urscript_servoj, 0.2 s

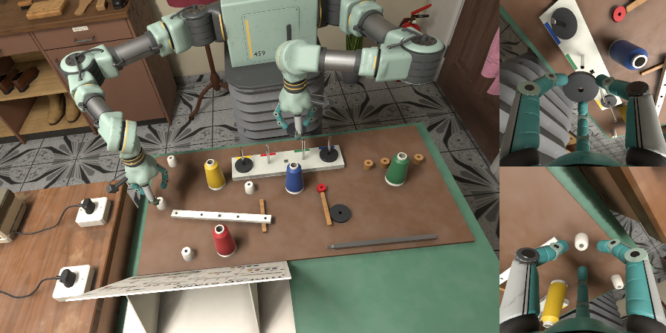R joints 93 67 -101 104 -121 99 -8, 453 -404 81, 0 0 -100, -97 -25 0, 50, tips 0 -33 147, 29 16 147, -28 16 147. L joints 94 19 -86 127 -120 112 71, 340 33 156, 0 0 -100, 100 -1 0, 50, tips 0 31 146, 30 -17 146, -29 -17 146. Torso joints 330. Base. Camera 1073 -63 878, -64 -5 -76, 6 99 -12
servoj([1.6250, 1.1701, -1.7545, 1.8100, -2.1138, 1.7248, -0.1374]) # right
rq_move(166) # right
set_thumb([0.000, -0.033, 0.147]) # right
set_index([0.029, 0.016, 0.147]) # right
set_middle([-0.028, 0.016, 0.147]) # right
servoj([1.6452, 0.3347, -1.5052, 2.2184, -2.0970, 1.9507, 1.2424]) # left
rq_move(166) # left
set_thumb([0.000, 0.031, 0.146]) # left
set_index([0.030, -0.017, 0.146]) # left
set_middle([-0.029, -0.017, 0.146]) # left
set_torso([0.330])
set_base([0.000, 0.000, 0.0000])

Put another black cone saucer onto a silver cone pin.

rq_move(165) # right
set_index([0.029, 0.017, 0.147]) # right
set_middle([-0.029, 0.016, 0.147]) # right
servoj([1.6437, 0.3939, -1.5258, 2.2121, -2.1015, 1.9352, 1.1845]) # left
rq_move(192) # left
set_thumb([0.000, 0.023, 0.144]) # left
set_index([0.018, -0.011, 0.143]) # left
set_middle([-0.018, -0.011, 0.143]) # left
